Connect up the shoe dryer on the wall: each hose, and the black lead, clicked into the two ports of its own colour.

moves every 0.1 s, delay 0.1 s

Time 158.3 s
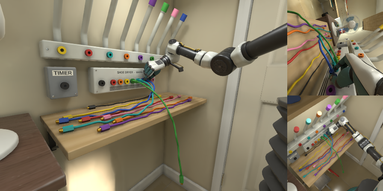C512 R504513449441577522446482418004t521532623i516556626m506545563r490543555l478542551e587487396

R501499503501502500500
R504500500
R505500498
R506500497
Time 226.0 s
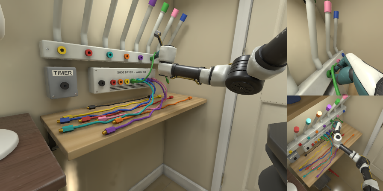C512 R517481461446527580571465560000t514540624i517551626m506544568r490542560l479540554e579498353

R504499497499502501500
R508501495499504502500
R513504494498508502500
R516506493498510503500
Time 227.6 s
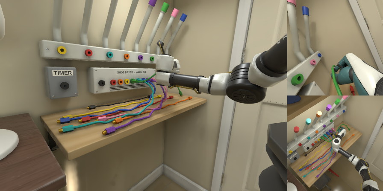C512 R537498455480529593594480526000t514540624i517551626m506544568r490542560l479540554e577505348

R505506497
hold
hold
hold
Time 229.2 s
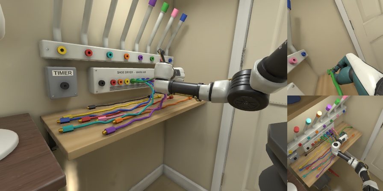C512 R542508448493535593597481514000t514540624i517551626m506544568r491541561l479540554e577509345

R506506490496503499500t501503500i501497499l500500501
R510512485494504499500t501500500i500500499m500499503r499500502l500500502
R511514482493505498500t501498500i500504500m500499505r500499505l500498503
R513517480492506498500i499504500m500500505r500499505l500498503
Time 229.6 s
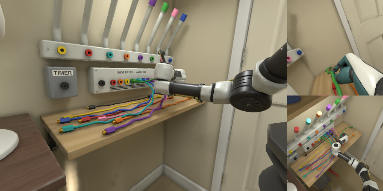C512 R545512444497542591598481511000t515540624i517553625m506543571r490541563l479539556e580510344

R512516480491506498500t501497500r500500502l500499502
R511515483492506498500r500500501
R508510487494504499500t500498501l500501501
R506506492497503499500
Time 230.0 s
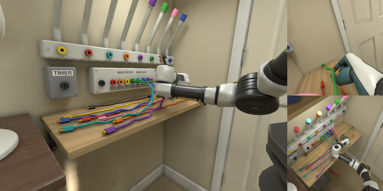C512 R549519437505550586598480507000t515537624i516556626m506544574r490540566l478538559e581511343

R503502495
hold
hold
hold
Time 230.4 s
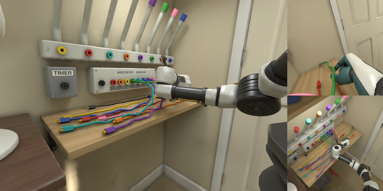C512 R550520436506551586598479506000t515537625i516556626m506544574r490540566l478539559e582512342

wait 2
R501498499497500501500t500499500i500502500
R502499498495500501500
R503499498492499501500t500498500i500501500
R504500497490499501500t500499499
R504500497488499502500
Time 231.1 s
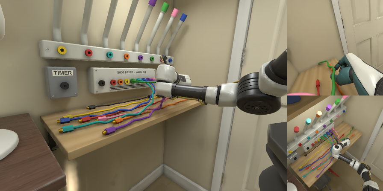C512 R551521436505557582598481508000t515536625i516557626m506544574r490540566l478539559e583510344

R504500497488499502500
R504501497488499502500
R504500497488499502500
R504501497488499502500
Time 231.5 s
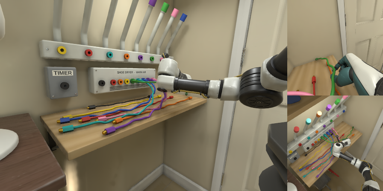C512 R552522435501571571598486512000t515536624i516557626m506544574r490540566l478539559e586505347

R504500498488499502500t500500501
R504501498488499501500
R504500498488499501500t500501500
R504501497488499502500
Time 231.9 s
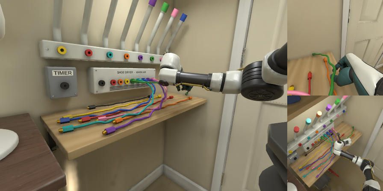C512 R553524434499581559598490515000t515535625i516557626m506544574r490540566l478539559e589501350

R504500497488499502500
R504501497488499502500
R504501498488499502500
R505501498488499502500
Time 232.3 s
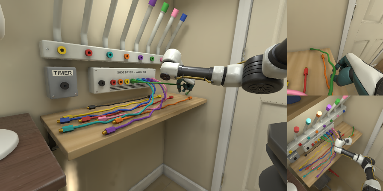C512 R554525433496588548598495517000t515536624i516557626m506544574r490540566l478539559e590496352

R505501498488499502500t501501500
R504501498490499501500
R503500498492499501500
hold
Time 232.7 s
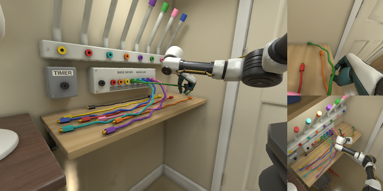C512 R555526432494594535598500519000t515536624i516557626m506544574r490540566l478539559e591493354

hold
Rt500500501
hold
hold
hold
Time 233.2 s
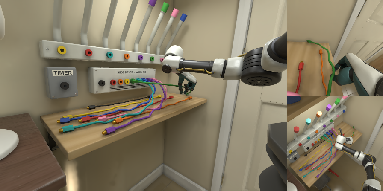C512 R556526432493594532598500519000t515536625i516557626m506544574r490540566l478539559e591492354

hold
R500496499499499499500t500500499
R500493498499497497500
R500489498500494494500
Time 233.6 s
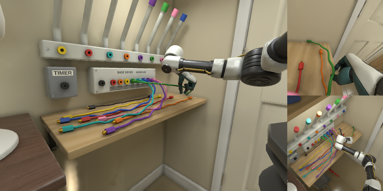C512 R556526432494595531598499521000t515536625i516557626m506544574r490540566l478539559e590492354

R499486498500492491500
R499485498500490490500
R498485498499490489500
R498485499500489489500
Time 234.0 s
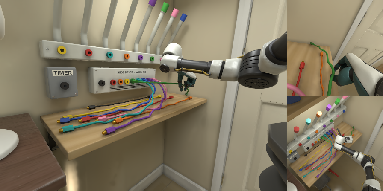C512 R555521432502595531594488532000t515536624i516557626m506544574r490540566l478539559e589494354

R497485499500489488500
R497486500500488488500
R496487500499487487500
R495487501499487487500
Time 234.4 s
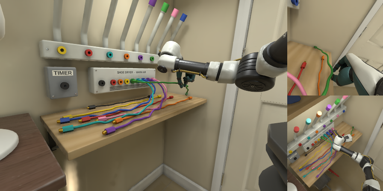C512 R555517432512594531585474546000t515536624i516557626m506544574r490540566l478539559e586497353

R493488501499486486500
R492489501500486486500
R491491502500485485500
R490492503500485485500
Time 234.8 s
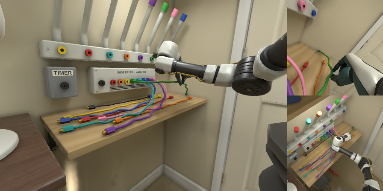C512 R552513434525591533567459562000t515536624i516557626m506544574r490540566l478539559e583500352

R489492503500485484500
R489492503500485485500
R489492503499484484500
R490492503499484484500
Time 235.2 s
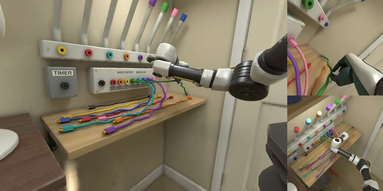C512 R548511435535586537547450573000t515536624i516558626m506544574r490540566l478539559e580503350

R490492502499484484500
R490493502500485485500
R490493502500485485500
R490492503500484485500
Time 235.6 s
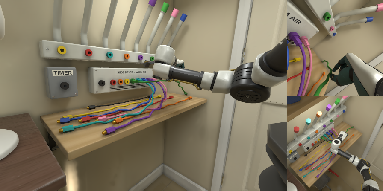C512 R545508437544579544521444580000t515536624i516557626m506544574r490540566l478539559e581504349

R490492503499484484500
R490492503499484484500
R490493502500485485500
R491492502500485486500
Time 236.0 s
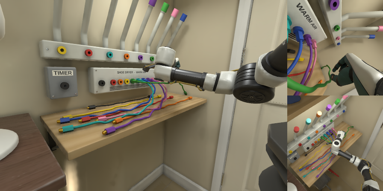C512 R541506439549570552492444582000t515536624i516557626m506544574r490540566l478539559e584504349

R493493502500487487500
R495494501499490490500
R496496500499493493500
hold
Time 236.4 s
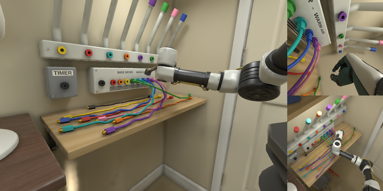C512 R539504440551563559472448581000t515536624i516557626m506544574r490540566l478539559e587502349

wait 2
R501498499
B499497500
B496492500
B493485500
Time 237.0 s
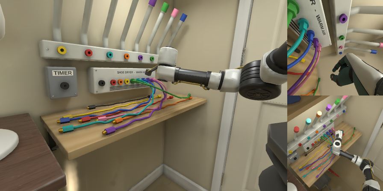C512 R539504441551563559472448580000t515536624i516557626m506544574r490540566l478539559e588502350

B490479499
B487473499
B485468499
B483464499
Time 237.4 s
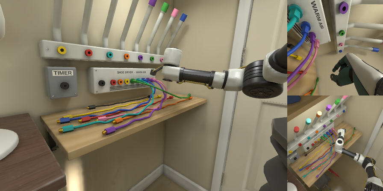C512 R547504447551563559472448581000t515536624i516557626m506544574r490540566l478539559e597502357

B482461499
B481459499
B480458499
B480458499
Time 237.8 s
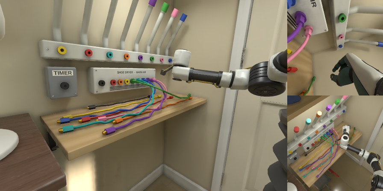C512 R563504461551563558472448581000t515536624i516557626m506544574r490540566l478539559e611502369

B480459499
B481460499
B483463499
B485467499
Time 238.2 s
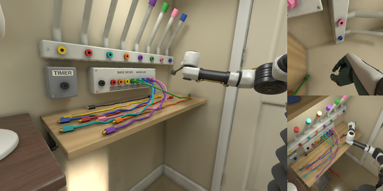C512 R576504471551563558472448581000t515536624i516557626m506544574r490540566l478539559e625502381

B487472499
B489476500
B491482500
B494488500
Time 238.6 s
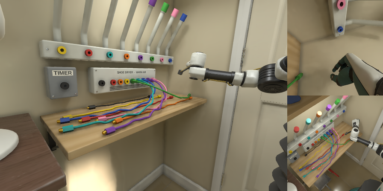C512 R586504479551563558473448581000t515536624i516557626m506544574r490540566l478539559e634502388

hold
hold
hold
R499501499500498499500t500492500i499508500 B500500500
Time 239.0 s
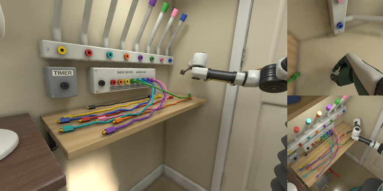C512 R587504480552563558472448581000t515536624i516557626m506544574r490540566l478539559e635502389

R499506499499496497500
R498510499498493495500
R496511498497491494500
R495512498497489492500
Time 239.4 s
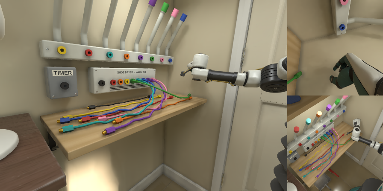C512 R587507480551562560466450580011t515528624i515565626m507544574r490540566l478539559e638502388

R495514498497487491500
R496515498496485489500
R497515499496483489500
R498515501495482488500
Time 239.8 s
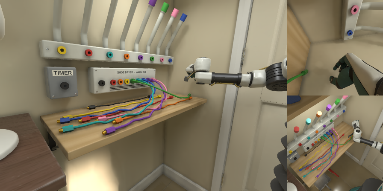C512 R585512480547559566447460575011t515528624i515565626m507544574r490540566l478539559e644498388

R499515502495482488500
R499514503495483488500
R500513503495483488500
R501513504494483488500
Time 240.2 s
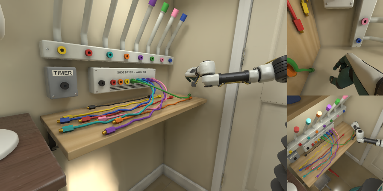C512 R584519482540556573424476560011t515528624i515565626m507544574r490540566l478539559e652488391

R502512505494483488500
R502512506494484488500
R502511506494485489500e499466510
R502511506494487490500e498480506
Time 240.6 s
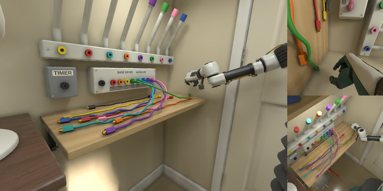C512 R584524484534556576412491546011t515528624i515565626m507544574r490540566l478539559e654473395

R502509505495488491500e500499500
R502510504495489492500e502522494
R501509503496490494500
R500509502497492495500
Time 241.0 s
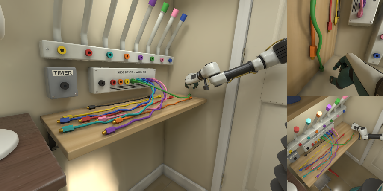C512 R584529487528558576405506531011t515528624i515565626m507544574r490540566l478539559e654476395

R499507500498494496500
R499503499499496498500
R501500499
hold
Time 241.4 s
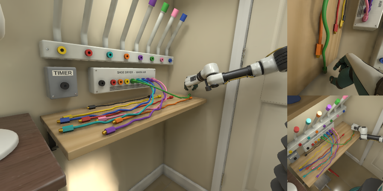C512 R584532487525559577404509525011t515528624i515565626m507544574r490540566l478539559e653481393

hold
hold
R501502499
R501507500500501500500
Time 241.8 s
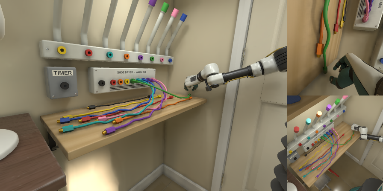C512 R584532488525559577404509525011t515528624i515565626m507544574r490540566l478539559e653482393

R501514501
R500518501501501499500
R500518500
R500512499
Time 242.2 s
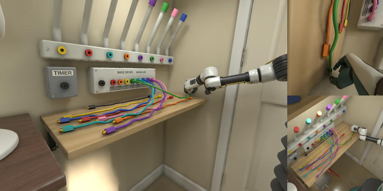C512 R584539488527558577404510526011t515528624i515565626m507544574r490540566l478539559e649493389

R501505499
R501501499
hold
hold
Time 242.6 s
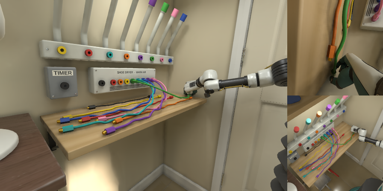C512 R584541488527558577404510526011t515528624i515565626m507544574r490540566l478539559e648496388

hold
Rt500505500i500494500
hold
Rt500505500i501494500
R501498498t500499500i500497499
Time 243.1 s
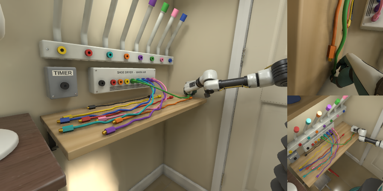C512 R584541488527558577404510526006t515532625i515561626m507544574r490540566l478539559e648496388

Rt501511497i502487496m500500499r500500499l501500499
Rt502522492i504477490m500500497r500500497l501501498
Rt504531486i506470485l501501497
Rt504530487m500500497r500500497
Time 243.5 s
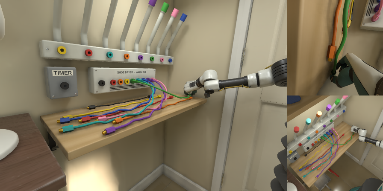C512 R584541488527558577404510526003t515533624i516559625m507544571r490540563l479540557e648496388

Rm500500497r500500497l500500498
Rm500500497r500500497l500500498
Rm500500497r500500497l500500498
hold
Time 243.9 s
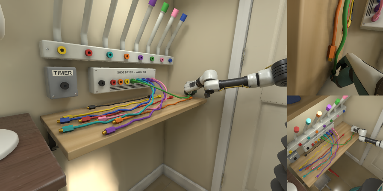C512 R584541488527558577404510526003t515533624i516559625m507544568r491540560l479540554e648496388

R501495499m500500497r500501497l500501498
R501490498
R502483498
R502475497m500500497r499501499l500501498
R502473497
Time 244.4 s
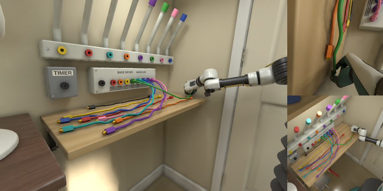C512 R584538488527558577404510526003t515533624i516559625m507544565r491541558l479541552e651490391

R502476497
R502485497m500501499r500501499
hold
R501496498
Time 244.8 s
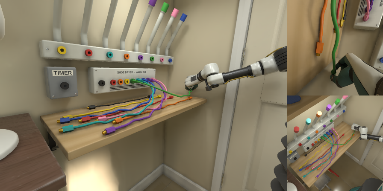C512 R585531488527558577404510526003t515533624i516559625m507545563r490542556l478542551e653478394

hold
hold
R496494498500499500500t505533485i507467483r500501499
R491489497500497500500t505534484i507467482
R481480495500494499500
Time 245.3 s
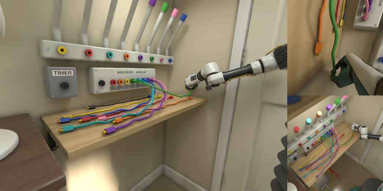C512 R584530488526558577404510525003t515533624i516559625m507545562r490543556l478542551e653479394

R473471494500491498500i507466482
R465464490500486498500
R462461487500483498500
R463459484501481498500
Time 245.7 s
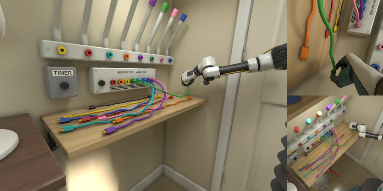C512 R573520486517558580401512512003t515533624i516559625m507545562r490543556l478542551e650477396

R465460481501480498500
R468462479501480497500e496473508
R470464477500480497500e495477506
R472465475500480497500e496478505
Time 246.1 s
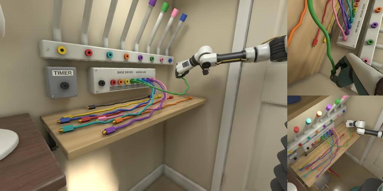C512 R559506480499557582402515488003t515533624i516559625m507545562r490543556l478542551e648469399

R475465474500479497500e496486504
R476466471501479497500e493500503
R476467469500479497500
R475468467501480497500
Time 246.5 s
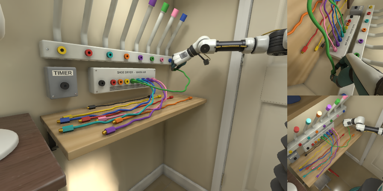C512 R548494471479557580409519463003t515533624i516559625m507545562r490543556l478542551e645467400

R473468467501480497500
R469468467501480497500
R465469469501481497500
R461474476501483497500
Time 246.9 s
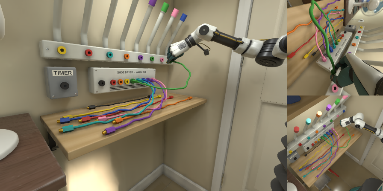C512 R534482458460557571424523439003t515533624i516558625m507545562r490543556l478542551e629482400

R461480485501487497500
R470488494500492498500
R480494499500495499500
R492498502
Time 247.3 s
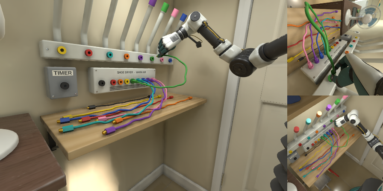C512 R522477454452558566434525430003t515533624i516558625m507545562r490543556l478542551e606487398

hold
hold
hold
hold
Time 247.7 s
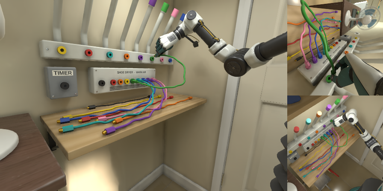C512 R521477455451558565435526429003t515533624i516558625m507545562r490543556l478542551e604487398

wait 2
R501502502501500502500
R501506504503500503500
R501510506504501504500
R501509505504501504500
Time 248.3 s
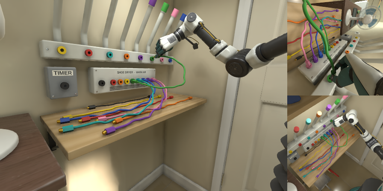C512 R521480457450555567434526430003t515533624i516558625m507545562r490543556l478542551e607488398

R501506503503501503500t506534483i507467482
hold
hold
hold
